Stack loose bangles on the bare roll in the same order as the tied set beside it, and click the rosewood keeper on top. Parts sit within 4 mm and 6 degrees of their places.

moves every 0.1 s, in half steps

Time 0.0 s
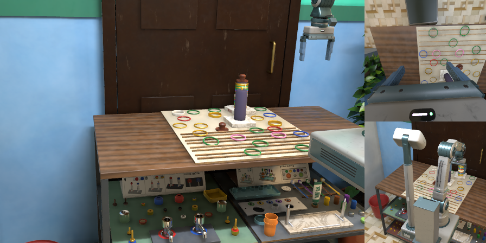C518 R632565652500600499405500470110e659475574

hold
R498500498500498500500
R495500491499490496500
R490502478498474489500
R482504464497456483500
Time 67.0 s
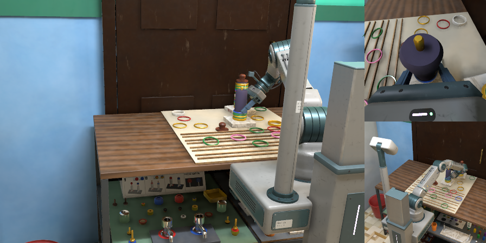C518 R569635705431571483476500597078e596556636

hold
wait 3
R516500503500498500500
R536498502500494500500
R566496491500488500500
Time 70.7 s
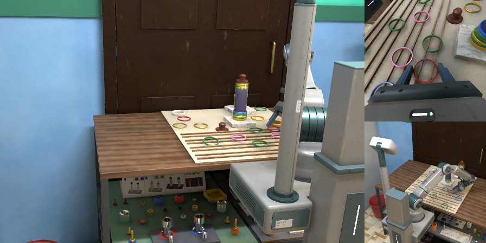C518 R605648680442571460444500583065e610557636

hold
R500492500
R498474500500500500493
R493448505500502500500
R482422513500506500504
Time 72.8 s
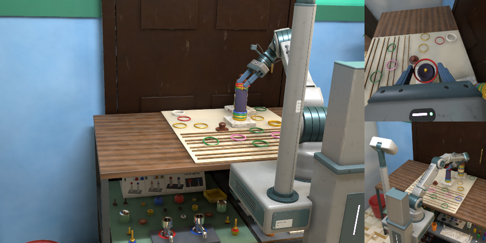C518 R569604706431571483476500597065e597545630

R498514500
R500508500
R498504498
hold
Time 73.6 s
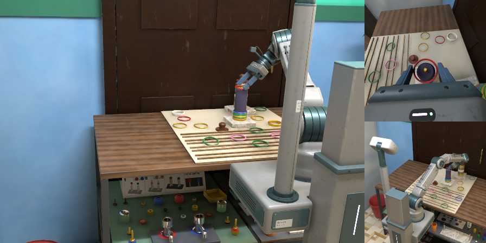C518 R568606705432571482476500597065e596545630

R500516500
R500538500
R500556502
R500576502
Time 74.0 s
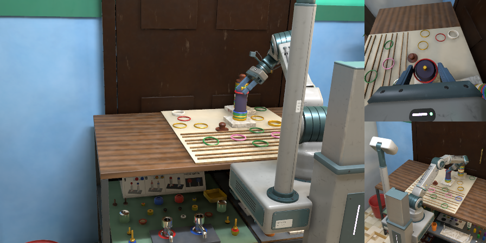C518 R568614705431571482476500597065e596548632

R500584500
R500582500
R500570500
R500550500
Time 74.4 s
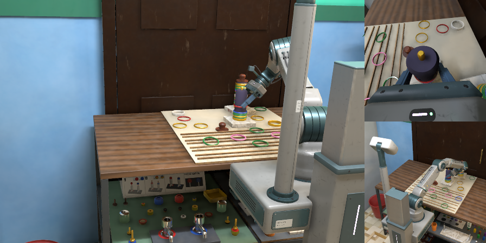C518 R568630705431571482475500597065e596554635

R500530500
R500512500
hold
hold
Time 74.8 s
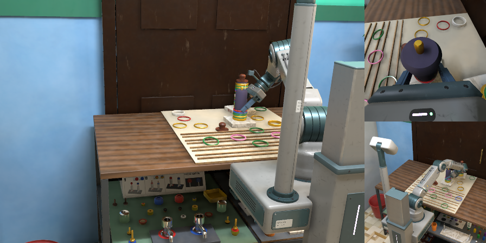C518 R568633705431571482476501597065e596556636

R500504500502500500515
hold
hold
R500498500
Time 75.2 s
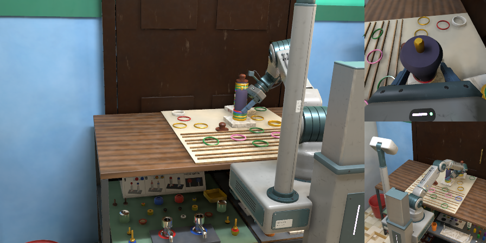C518 R568634705431570483476500597080e596556636

hold
hold
R516494503
R536484504
R564474495
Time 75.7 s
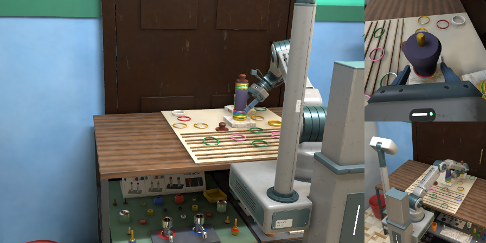C518 R573632706431571483476500597080e598555636

R581466479e529476487
R583466451
R575472428
R566478412
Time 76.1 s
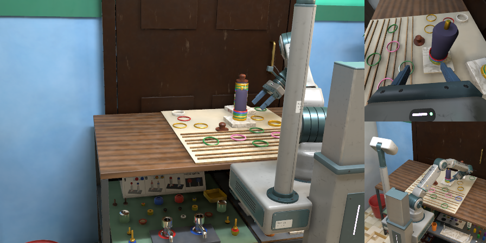C518 R589626695431570483476499597080e604547631

R559484405
R554492400
R548494397
R546500396
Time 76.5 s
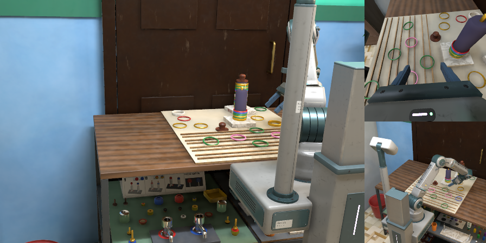C518 R600624674431570484476499597080e607533620

R544502396
R544508396e509462461
R544512396
R544518396
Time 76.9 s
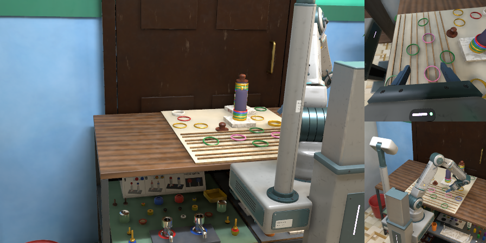C518 R609625653431570484476499597080e609525612

R544522396
R544526400
R543532404
R540538418
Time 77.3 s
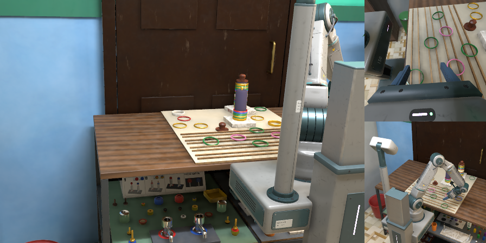C518 R618631632431570483476499597080e614521606

R533538435
R521532459
R512522478
R505514493
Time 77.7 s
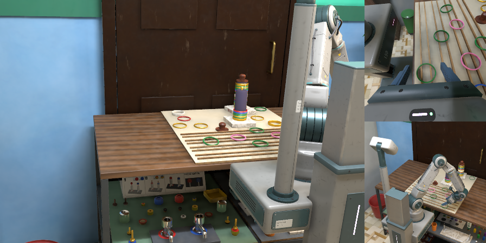C518 R622637625431570483476499597080e619523608

R502510498
R500506500
R500504500
hold
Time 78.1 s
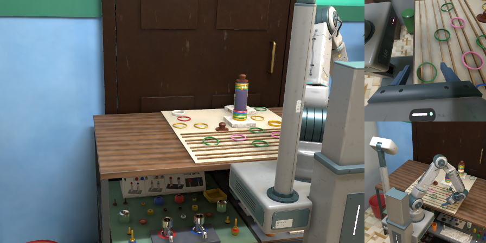C518 R622638624431570483475500597080e619524609

R500500502
hold
hold
R498514500
R496528501
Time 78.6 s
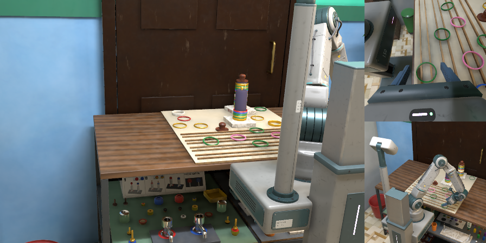C518 R622640624431571483475500597080e619524609

R496538501
R498538502
R500532500
R500524500
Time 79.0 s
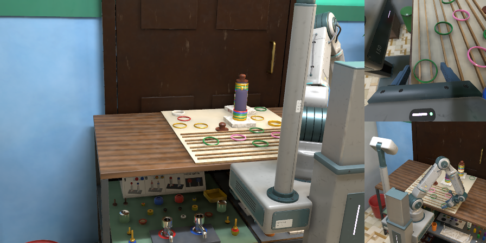C518 R621647625431570483475500597080e621529614

R500512500
hold
hold
hold
R500500500500500500480
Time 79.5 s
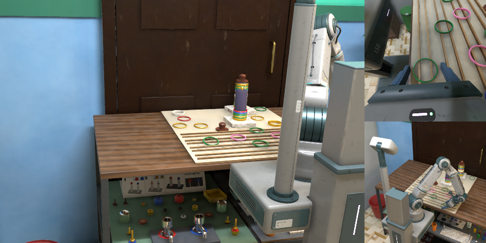C518 R621648625431571483475500597074e622530615

hold
hold
hold
R500490500500500500493
R498472502500500500504
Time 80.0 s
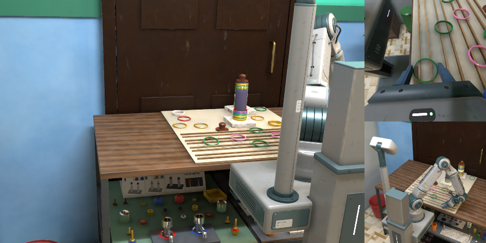C518 R622647625431571483475500597064e622530615

R489450514
R476430534
R462422556
R453424571
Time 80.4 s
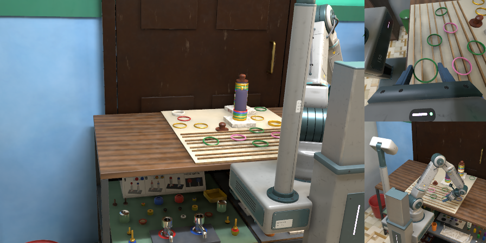C518 R616633633432571483475500597064e616523608

R448432580e458484487
R445440586
R440444587
R442446588
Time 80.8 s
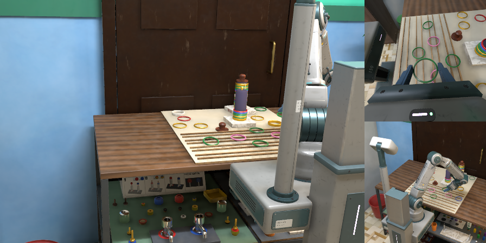C518 R604620651432571482475500597064e608520606

R442450590
R442454591
R440456591
R440458591
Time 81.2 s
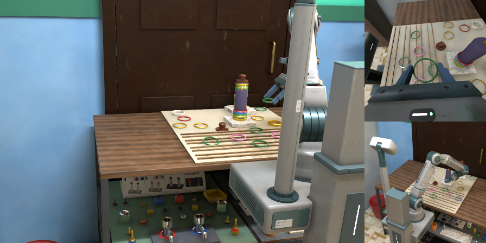C518 R592611670432571482475500597064e603523610

R439460593
R439464595
R439468595
R437472595
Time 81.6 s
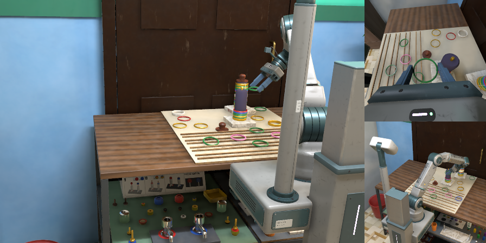C518 R579603690432571482475500597064e600530618

R442480591
R448490580500502500500
R461500560
R478506535
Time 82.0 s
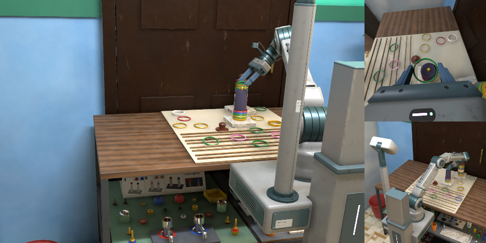C518 R570602705432571482476501597064e598542628

R491510517
R495516503
R496518499
R498516498
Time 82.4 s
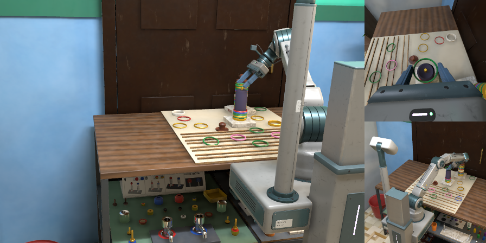C518 R569605705431571483476500597064e597545630

R498512498
R498510500
hold
hold
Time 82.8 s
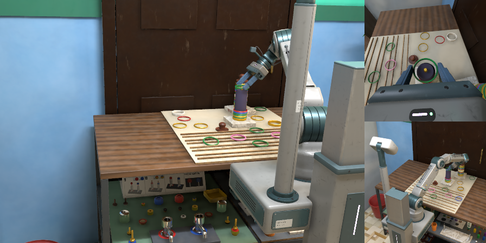C518 R568607705431571483476500597064e597545630

hold
R500506500
R500516500
R500536500e492514509
R500554500e490520512
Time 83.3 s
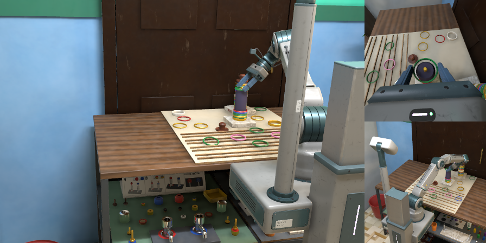C518 R568610705431571483476500597064e597546631

R500572500
R502580502
R502578500
R500566502
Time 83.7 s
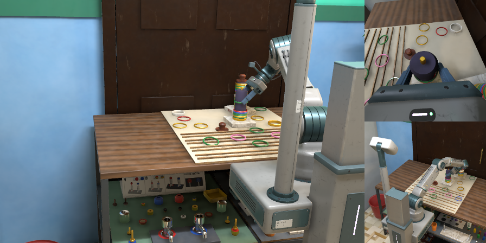C518 R568626706431571483476500597064e596552634

R500544500
R500528500
R500512498
hold
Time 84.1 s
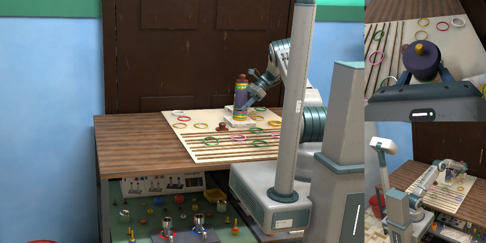C518 R568632705431571483476500597064e596555636

R500504500
hold
R500504500500498500515
hold
